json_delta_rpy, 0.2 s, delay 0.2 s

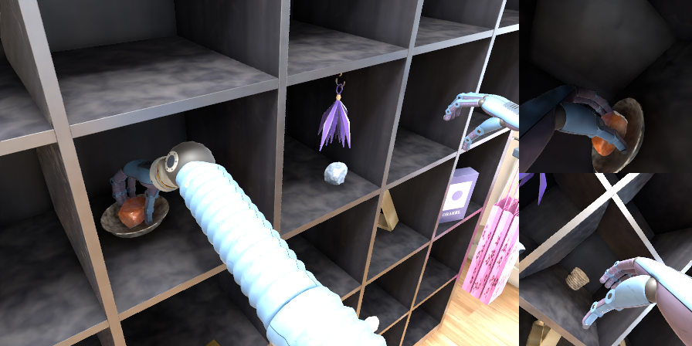R 763 -79 497, 69 -7 -72, 73 1 69, 69, tips 15 0 143, 23 84 142, 6 84 142, -10 84 138. L 1052 639 398, 32 22 -92, -90 -23 -37, 53, tips 14 -3 144, 23 -71 143, 6 -71 144, -11 -67 139. Camera 329 844 914, 69 -51 -52, -59 -81 1

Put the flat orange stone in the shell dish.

{"right": {"position": {"x": -0.3, "y": -0.5, "z": 0.2}, "grip": 0.60}, "left": {"position": {"x": 0.6, "y": -1.1, "z": -1.9}, "grip": 0.33}}
